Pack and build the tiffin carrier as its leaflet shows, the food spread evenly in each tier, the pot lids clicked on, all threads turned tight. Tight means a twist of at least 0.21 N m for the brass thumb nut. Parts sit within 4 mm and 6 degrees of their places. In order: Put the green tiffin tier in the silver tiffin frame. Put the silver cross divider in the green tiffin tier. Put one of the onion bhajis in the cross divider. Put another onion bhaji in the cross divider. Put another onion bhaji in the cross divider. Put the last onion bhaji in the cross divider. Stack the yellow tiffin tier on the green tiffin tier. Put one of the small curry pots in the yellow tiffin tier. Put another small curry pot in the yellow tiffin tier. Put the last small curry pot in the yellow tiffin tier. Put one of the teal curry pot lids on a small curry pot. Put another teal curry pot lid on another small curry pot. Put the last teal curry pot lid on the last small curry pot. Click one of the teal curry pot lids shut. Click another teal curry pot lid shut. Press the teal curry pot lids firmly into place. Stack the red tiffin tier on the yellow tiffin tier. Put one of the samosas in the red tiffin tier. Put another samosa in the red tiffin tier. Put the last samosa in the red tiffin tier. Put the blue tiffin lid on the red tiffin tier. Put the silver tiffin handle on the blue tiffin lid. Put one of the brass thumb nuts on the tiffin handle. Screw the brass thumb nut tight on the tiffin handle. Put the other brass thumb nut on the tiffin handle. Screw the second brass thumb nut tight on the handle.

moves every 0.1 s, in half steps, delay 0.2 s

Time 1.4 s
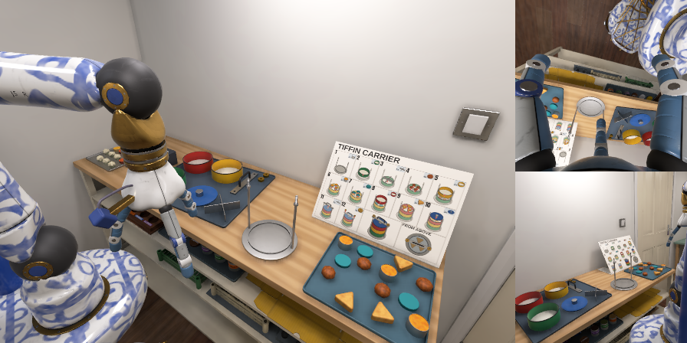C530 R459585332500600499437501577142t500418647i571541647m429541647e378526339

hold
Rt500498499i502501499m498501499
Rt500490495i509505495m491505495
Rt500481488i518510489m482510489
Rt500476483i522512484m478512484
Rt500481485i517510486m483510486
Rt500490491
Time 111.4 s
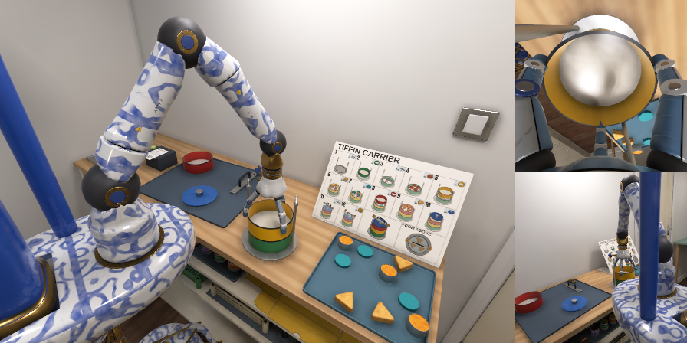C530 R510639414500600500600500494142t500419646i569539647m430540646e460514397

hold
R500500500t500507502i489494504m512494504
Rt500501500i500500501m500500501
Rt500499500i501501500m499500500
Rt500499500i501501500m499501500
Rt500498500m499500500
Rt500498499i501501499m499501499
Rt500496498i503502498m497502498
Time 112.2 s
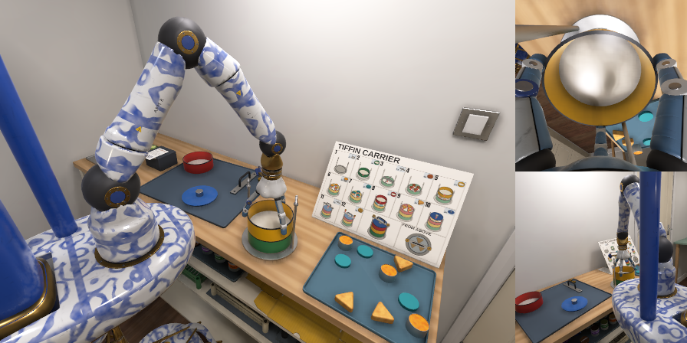C530 R510640415500600500600500494142t500415645i572541646m427542646e460514397

Rt500498499i503503497
Ri502502499m499501499
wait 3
R500494500
R500482500
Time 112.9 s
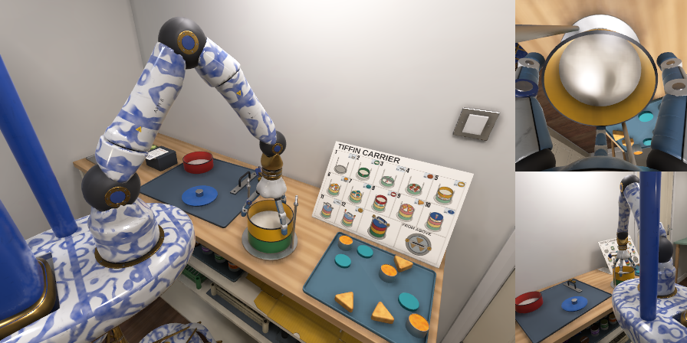C530 R510640415500600500600500494142t500413644i575543644m425543644e460514397

R500468500
R499454498
R499458498
R499478498501500502500
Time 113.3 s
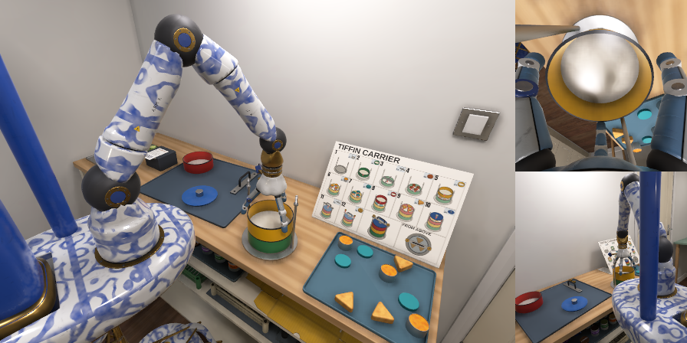C530 R510636415500600500600500494142t500413644i575543645m425543644e458512396

R500494500
hold
hold
R500474500
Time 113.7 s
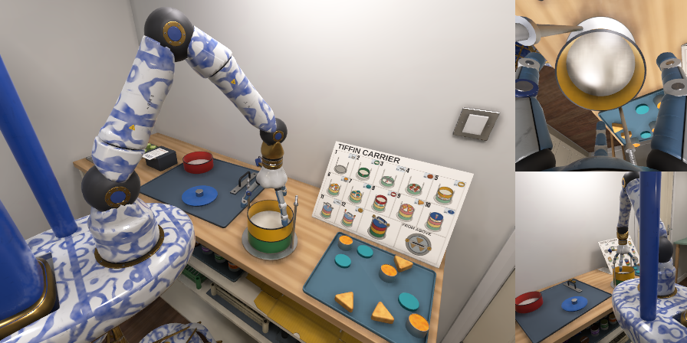C530 R510631414499600501600501494142t500413644i575543645m425543644e455510394

R500444500
R500414500
R501402502
R501406502
